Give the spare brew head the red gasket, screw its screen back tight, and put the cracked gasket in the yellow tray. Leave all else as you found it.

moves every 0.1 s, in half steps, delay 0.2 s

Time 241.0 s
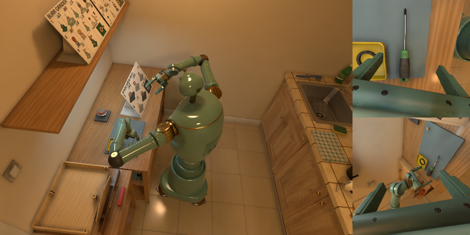C550 R471766531431560460552580530110e568739596 L439829467514597521595493468110e439761385

L515456497555522481500
L515458497552522481500
L511464499544518484500
L506474499533512488500
L504484498519506492500
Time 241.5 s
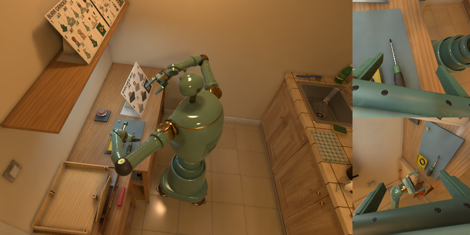C550 R471765531431560460552580530110e568739596 L443819467534577554586497449110e449754374

hold
hold
L500500500500500500500
hold
hold
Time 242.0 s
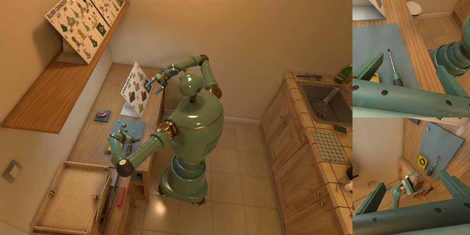C550 R471766531431560460552580530110e568739596 L444816467540568561584500445110e452753372

hold
hold
hold
hold
hold
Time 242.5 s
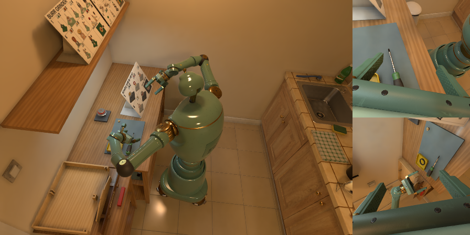C550 R471766531431560460552580530110e568739596 L443816467540568561584500445110e452753373

done
